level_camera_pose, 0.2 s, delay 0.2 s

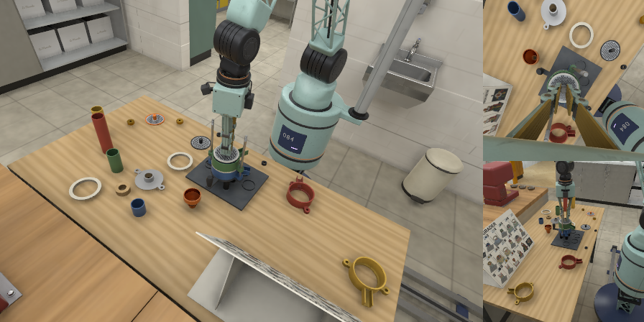R 20 593 665, 1 100 0, 21 -1 98, 14. Base. Camera 774, 8 70 71, 99 -11 0
R505648416501600500521499598014 B500500500

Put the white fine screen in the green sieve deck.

R505655416501600500521500598007
